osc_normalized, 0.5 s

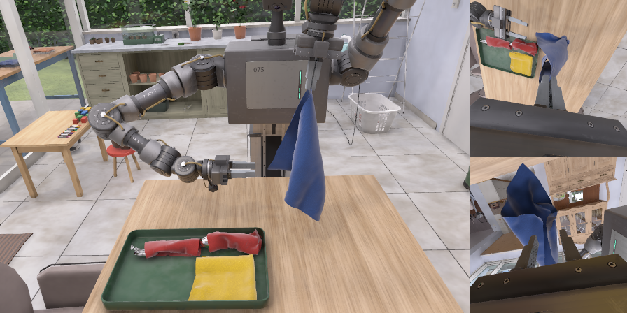R 363 -88 216, 2 100 0, -100 2 -1, 39. L 403 71 497, 5 -13 -99, -3 99 -13, 2. Base. Camera 1267 -65 756, -88 -7 -48, -6 100 -4

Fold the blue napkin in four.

[-0.020, 0.072, 0.007, 0.000, 0.001, 0.013, 0.28, 0.000, 0.000, 0.000, 0.000, 0.000, 0.000, 0.95, 0.000, 0.000, 0.000]
